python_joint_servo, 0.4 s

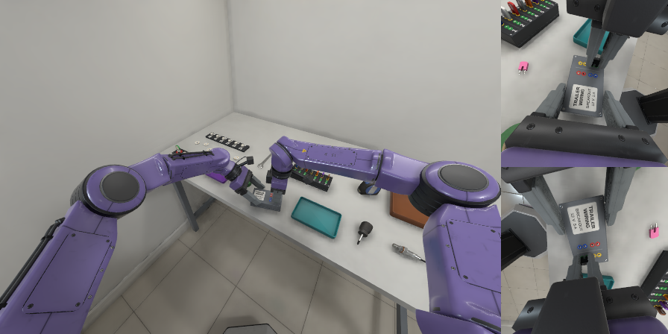R joints 109 34 69 93 76 95 134, 529 -134 60, 0 0 -100, 95 -31 0, 15. L joints 108 2 39 59 32 -70 98, 563 -70 41, -23 -70 -67, -95 31 0, 69. Torso joints 632. Camera 132 -6 557, 76 -5 -65, -7 -100 0
right.servo_j([1.896, 0.597, 1.209, 1.619, 1.334, 1.663, 2.337])
right.gripper.move(0.015)
left.servo_j([1.889, 0.035, 0.672, 1.025, 0.555, -1.222, 1.711])
left.gripper.move(0.069)
torso.move(0.632)

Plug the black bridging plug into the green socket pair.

right.servo_j([1.899, 0.599, 1.209, 1.620, 1.333, 1.664, 2.337])
right.gripper.move(0.042)
left.servo_j([1.898, 0.040, 0.685, 1.038, 0.522, -1.214, 1.729])
left.gripper.move(0.059)
